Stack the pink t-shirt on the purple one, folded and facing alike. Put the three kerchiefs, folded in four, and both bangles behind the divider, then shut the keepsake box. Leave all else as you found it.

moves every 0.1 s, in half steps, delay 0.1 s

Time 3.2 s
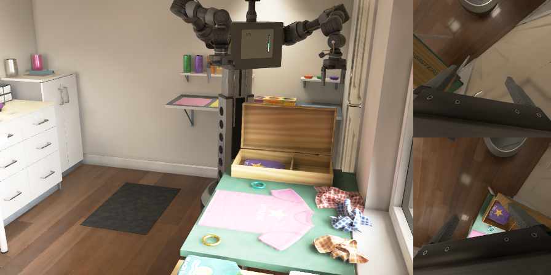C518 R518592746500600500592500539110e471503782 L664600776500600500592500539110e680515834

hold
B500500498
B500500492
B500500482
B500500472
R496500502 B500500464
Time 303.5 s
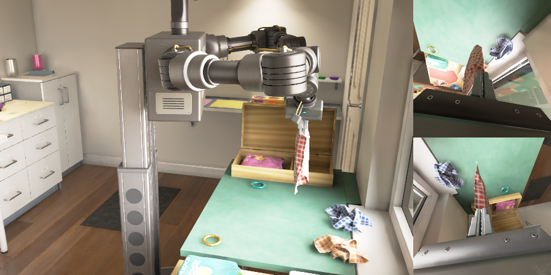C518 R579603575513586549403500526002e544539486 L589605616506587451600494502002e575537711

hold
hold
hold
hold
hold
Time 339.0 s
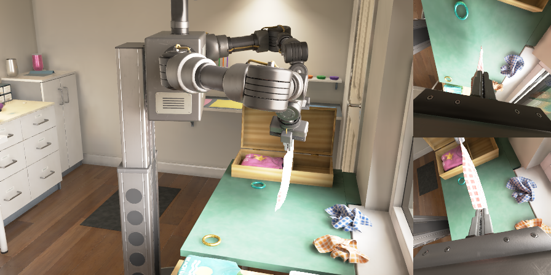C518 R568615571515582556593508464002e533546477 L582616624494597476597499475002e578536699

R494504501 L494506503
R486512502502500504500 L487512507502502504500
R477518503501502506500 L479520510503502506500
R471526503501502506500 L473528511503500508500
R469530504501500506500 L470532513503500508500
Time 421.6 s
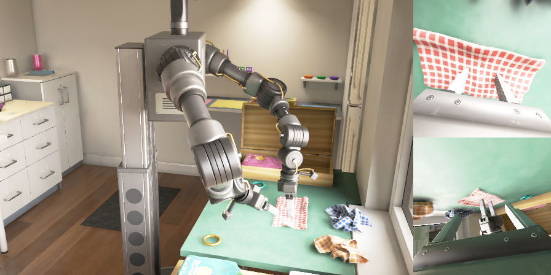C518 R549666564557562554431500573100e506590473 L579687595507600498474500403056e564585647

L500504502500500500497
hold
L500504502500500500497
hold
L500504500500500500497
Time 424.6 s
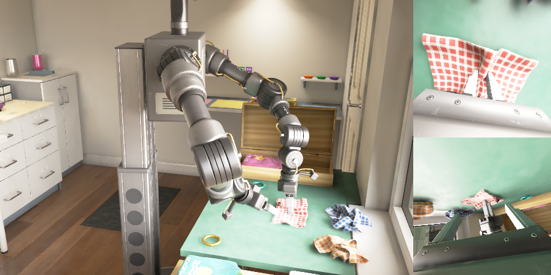C518 R549666564557562554431500573100e506590473 L579687595507600498474500403018e564585647

L500504500500500500497
hold
L500504500500500500497
hold
L500504502500500500497
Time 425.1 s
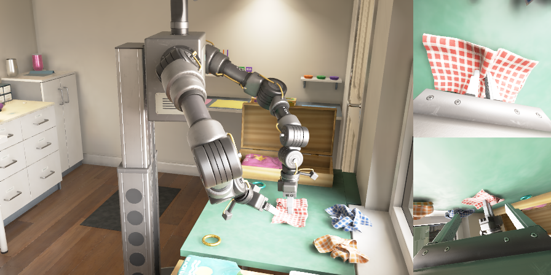C518 R549666564557562554431500573100e506590473 L579687595507600498474500403014e564585647

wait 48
L500502500500500500494
hold
hold
hold
hold
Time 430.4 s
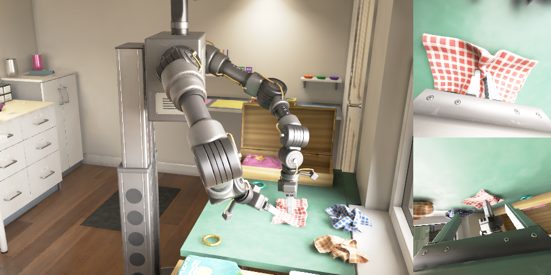C518 R549666564557562554431500573100e506590473 L579687595507600498474500403011e564585647

L500502502500500500495
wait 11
L500500500
hold
L500494500
L500488502
L502482502
L500480500
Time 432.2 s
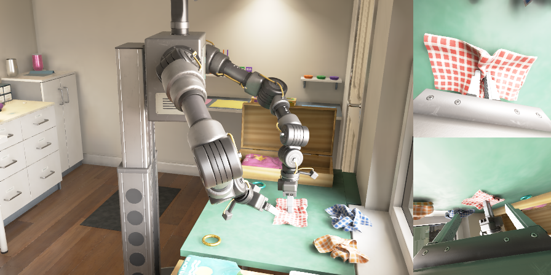C518 R549666564557562554431500573100e506590473 L579686595507600498474500403011e565585648

L500480500
L500484500
L500488500
L500492500
hold
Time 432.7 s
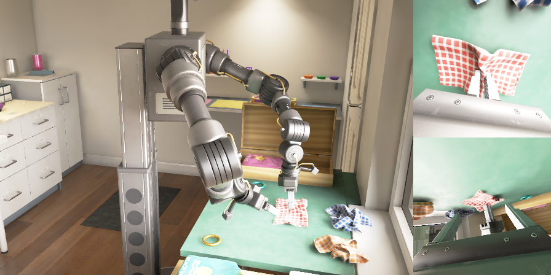C518 R549666564557562554431500573100e506590473 L579682595507600498474500403011e566582649

hold
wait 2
L500498500
L500496500
L500490500
L500486502
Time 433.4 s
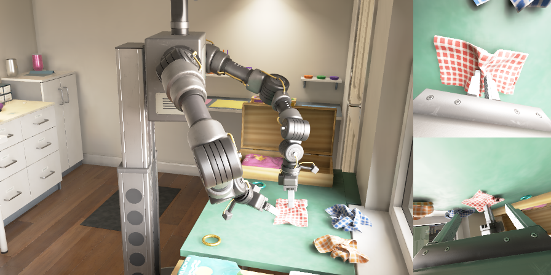C518 R549666564557562554431500573100e506590473 L579681595507600498474500403011e567581649

L500478502
L500472500
L500466500
L500464500
L498464500
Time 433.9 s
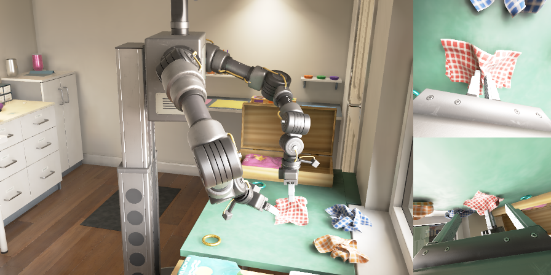C518 R549666564557562554431500573100e506590473 L579673595507600498474500403011e569577651

L500464500
L500466502
L500466500
L500464500
L500464500
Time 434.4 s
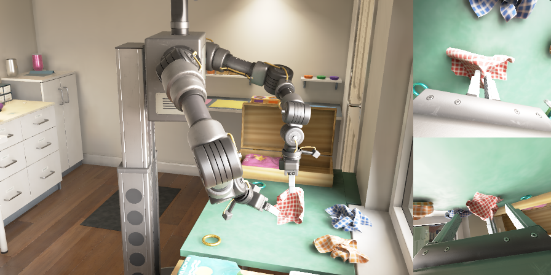C518 R549666564557562554431500573100e506590473 L579665595507600498474500403011e571572652

L500464500
L498466500
L498466500
L500464500e506466499
L500466500e506456497
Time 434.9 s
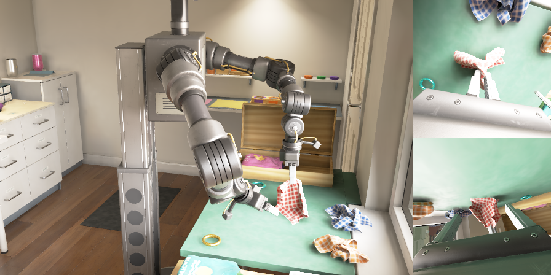C518 R549666564557562554431500573100e506590473 L579655595507600498474500403011e573565653

L500468500
L500474502
L500480500
L502488500
L500494500
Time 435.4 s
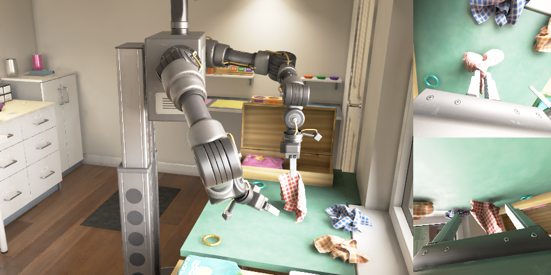C518 R549666564557562554431500573100e506590473 L579649595507600498474500403011e574559653

hold
hold
hold
hold
hold
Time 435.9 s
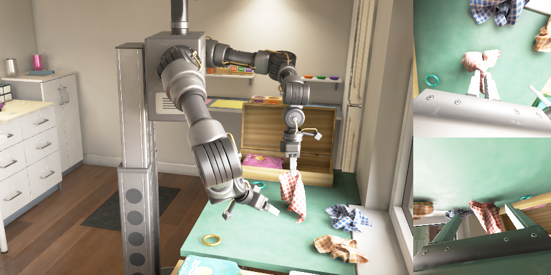C518 R549666564557562554431500573100e506590473 L579649595507600498474500403011e574559653

hold
hold
hold
hold
hold
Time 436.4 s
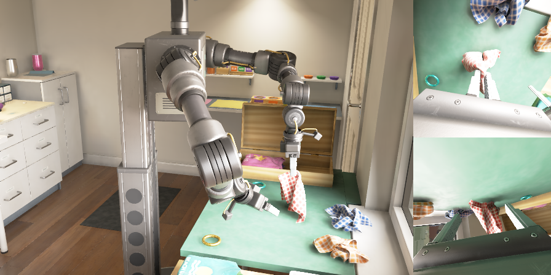C518 R549666564557562554431500573100e506590473 L579649595507600498474500403011e574559653

hold
R500500502500500500460 L500498500500498500500
R500498502500502498460 Le500486496
R504494504502502498460 L500494502500494500500
R505490509502502496500 L500488502500492500500e500478496
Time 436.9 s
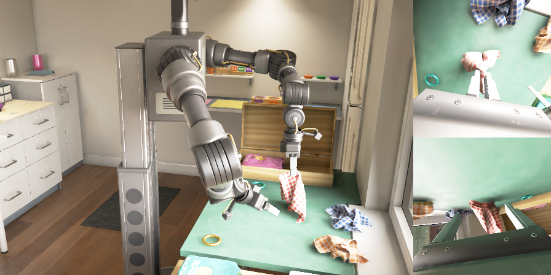C518 R549666564558561554432500573092e506590473 L579649595507600498475500403011e574558653

R509484513505504495460 L502480502500486500500e502480504
R510480517505506493470e505516509 L504474502498482500500e504480504
R514478520505508491500 L504470504498476500500e503474506
R517470524507508491500 L505464505498474500500e504460502
R513474526507508491500 L503468506500474502500e502468502
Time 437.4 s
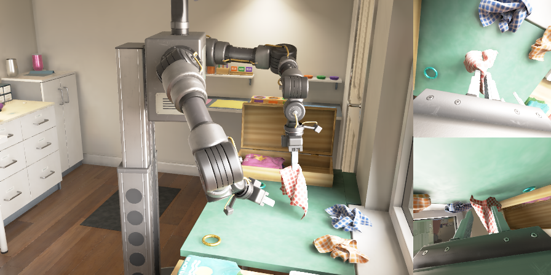C518 R552661568564555553435501576040e506593475 L580643596507600498491499400011e575552653

R515470524507508489500e499520508 L504464504498474502500e502464504
R515472524507508489500e498530520 L506462503498472500500e500460504
R517470524507510489500 L504464504498472500500e500462504
R515472526507510489500 L504466504498474502500e499462506
R515470524507508489500 L504464504498474502500e498460504
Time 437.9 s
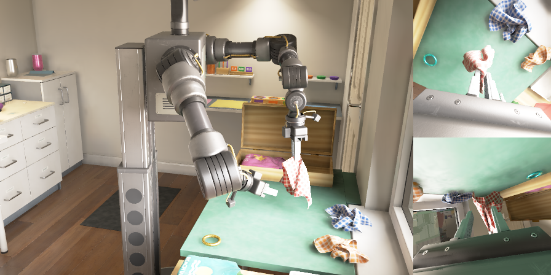C518 R556654574572546552441501581040e506600479 L581634597507600498515497401011e575543654

R515472526507508489500 L504464504500472502500e498466504
R515470524507508489500 L504464502498472500500e499472508
R515470524507508489500 L504464502498472500500e497470506
R515470524507508489500 L504466504498474500500e496466504
R515470524507510489500 L504464504498474502500e496468504
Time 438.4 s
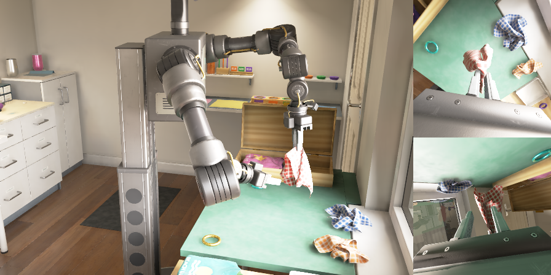C518 R561646581580534549448501585040e506610487 L582624598507600498540496408011e574532656

R515470524507510489500 L504464504498474502500e497472508
R514474522507508491500 L504468504500476500500e494468503
R514478520505506493500 L504472504500478500500e492466501
R511482513505504495500 L504478502500484500500e494474501
R505486511503504494500 L502484502498488500500e498486504
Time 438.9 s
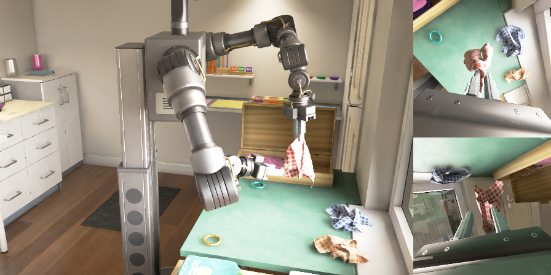C518 R564640586585526545453500588040e506616493 L583617599507600499557495418011e573526656

R504492504 L502492500498492500500
R502498504 L500496500
hold
R500500502502500500500
hold
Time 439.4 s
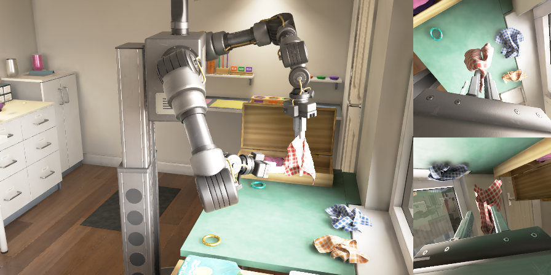C518 R565639587586524544455500589040e506618496 L583615599507600498560494420011e573524657

L500500502
hold
hold
hold
hold
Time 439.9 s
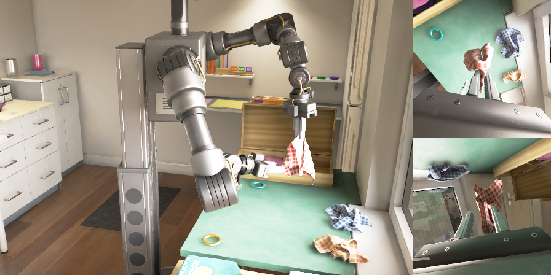C518 R565639587586524544455500589040e506618496 L583615599507600498560494420011e573524657

hold
hold
hold
hold
hold
hold
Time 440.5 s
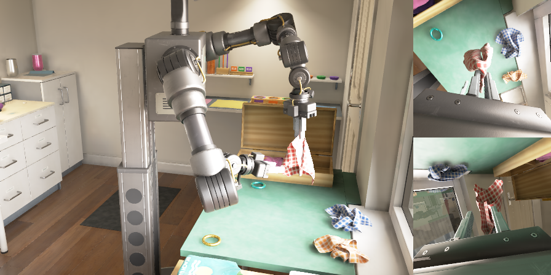C518 R565639587586524544454500589040e506618496 L583615599507600498560494420011e573524657

hold
hold
hold
hold
hold
hold
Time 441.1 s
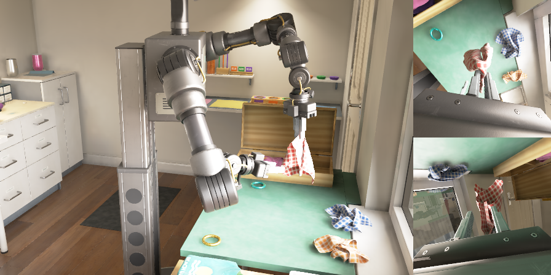C518 R565639587586524544455500589040e506618496 L583615599507600498560494420011e573524657

R500500500500500500484
hold
R502500500500498500500
R508500501500494500500
R516500500498490500500
R524502499498488500500
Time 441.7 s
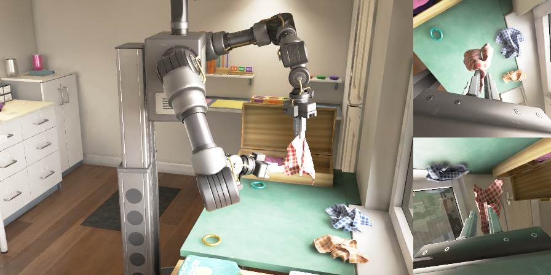C518 R566639587585524547452500588024e507617495 L583615599507600498560494420011e573524657

R526504499500484500500
R526504501500482500500
R526504499500482500500
R524502499500486500500
R518502500500488502500
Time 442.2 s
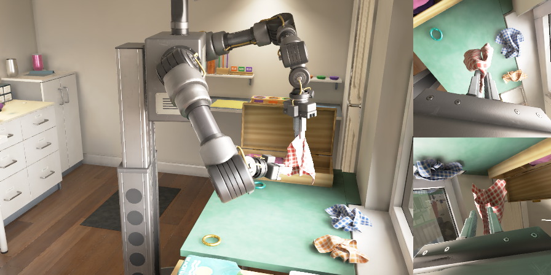C518 R572640587578524557441500581024e515606488 L583615599507600498560494420011e573524657

R510502501
R506500499498496500500
hold
hold
hold
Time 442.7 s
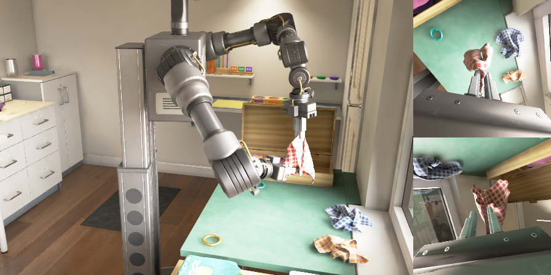C518 R574640587575525561437501578024e518602486 L583615599507600498560494420011e573524657

R502500502500498500496
R504500504502494500500
R511500505502488500500
R517500508500482500500
R521500509500478500500e533458492
R521502509500474500500
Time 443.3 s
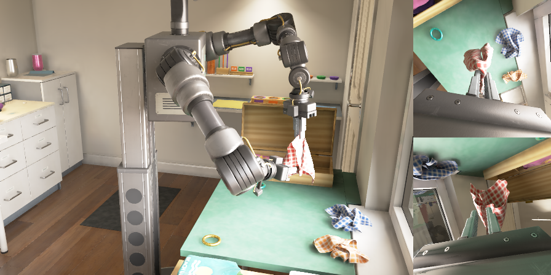C518 R576640588571524567431500573020e520598485 L583615599507600498560494420011e573524657

R523502509500474500500
R523504509500474500500
R521504511500474502500
R521504511500476502500
R519502512500482500500
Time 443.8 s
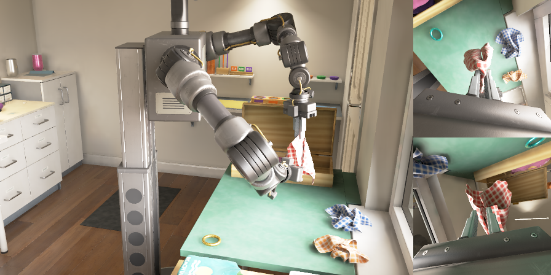C518 R582641590554524581417500556020e528590485 L583615599507600498560494420011e573524657

R516504518500490500500
R514504522
R512504521
R510506519
R510506517
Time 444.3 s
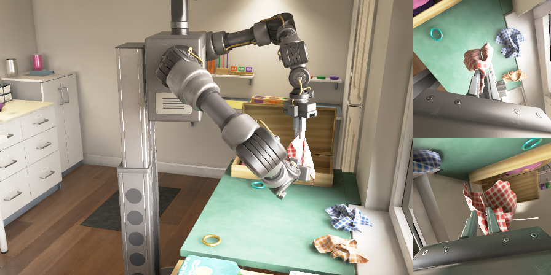C518 R586642595547524585412499548020e533589488 L583615599507600498560494420011e573524657

R507504513
R505500509
hold
hold
hold
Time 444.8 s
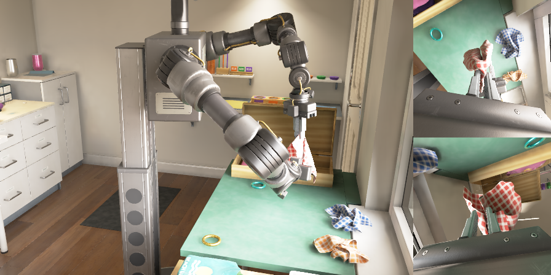C518 R588643598547524585413499548020e535590491 L583615599507600498560494420011e573524657

hold
hold
hold
R500500500500500500495
hold
hold
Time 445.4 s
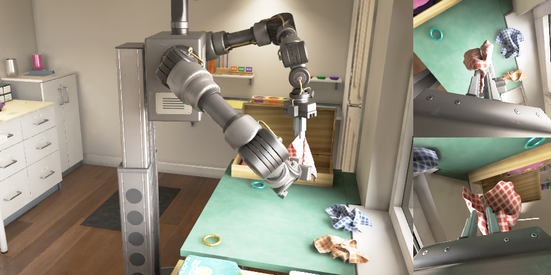C518 R588643597547524585413499548015e535590491 L583615599507600498560494420011e573524657

R500500502500500500495
hold
R500500500500500500497
hold
R498500500500500500497
